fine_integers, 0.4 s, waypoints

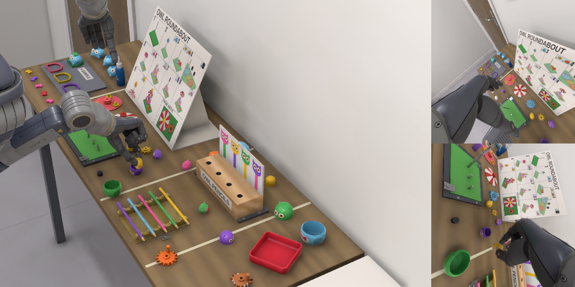R 418 -203 76, 22 -39 -90, 87 50 0, 4, tips 15 33 124, 16 59 126, 6 44 66, -10 41 58, -22 41 53. L 488 -38 282, 7 -18 -98, -44 -89 13, 96, tips 15 12 123, 21 -106 124, 4 -106 125, -13 -107 122, -28 -104 102. Camera -420 -1349 1093, 57 59 -57, 72 -70 -1
41755,-20334,7575,13653,23598,-3238,357,1487,3295,12421,1569,5870,12552,635,4433,6603,-971,4143,5827,-2187,4056,5280,48782,-3756,28188,29034,-6622,1597,9600,1501,1195,12310,2112,-10563,12425,397,-10616,12531,-1257,-10692,12153,-2816,-10436,10223

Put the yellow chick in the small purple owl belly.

43192,-17076,6595,9783,25274,-2233,0,1636,4084,12238,1643,5271,12337,627,4424,6580,-990,3986,5937,-2165,4056,5265,48793,-3857,28187,29036,-6619,1608,9600,1501,1195,12310,2112,-10563,12425,397,-10616,12531,-1257,-10692,12153,-2816,-10436,10223
